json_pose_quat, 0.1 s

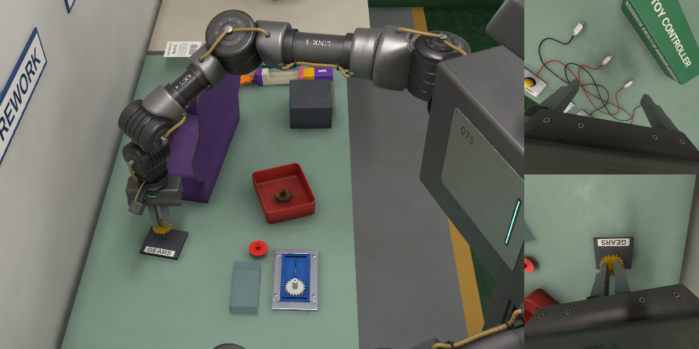R 585 -452 80, 0 0 -100, 93 -38 0, 10. L 669 96 142, 0 0 -100, 19 -98 0, 110. Camera 689 609 1240, -22 -68 -70, -94 35 -4
{"right": {"position": [0.585, -0.452, 0.080], "rotation": [0.001, 0.830, 0.558, 0.002], "gripper": 0.010}, "left": {"position": [0.669, 0.096, 0.142], "rotation": [0.000, -0.996, -0.094, 0.002], "gripper": 0.110}}

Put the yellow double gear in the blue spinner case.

{"right": {"position": [0.585, -0.417, 0.100], "rotation": [0.000, 0.820, 0.573, 0.002], "gripper": 0.000}, "left": {"position": [0.669, 0.097, 0.142]}}
